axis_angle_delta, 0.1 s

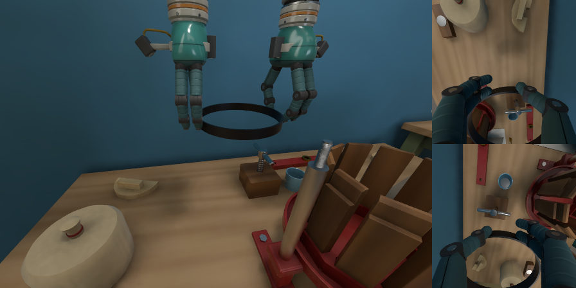R 534 -140 250, 0 -1 -100, -92 -39 0, 40, tips 0 -29 146, 12 28 146, -12 28 147. L 496 44 249, 0 2 -100, 100 2 0, 40, tips 0 29 145, 12 -28 147, -12 -28 147. Base. Head 0 28. Camera 199 0 345, 88 0 -47, 0 -100 0

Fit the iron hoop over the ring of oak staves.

right position: -0.2 -1.7 2.4; rotation: 0.09 -0.01 1.00 5.0; gripper: 4.1; thumb: 0.0 -0.2 0.0; index: 0.0 0.0 0.0; middle: 0.0 -0.1 0.0
left position: -1.0 -3.7 2.4; rotation: -0.15 -0.17 0.97 3.1; gripper: 4.2; thumb: 0.0 0.3 0.0; index: 0.0 0.0 0.0; middle: 0.0 0.3 -0.1
base: 0.0 0.0 0.0
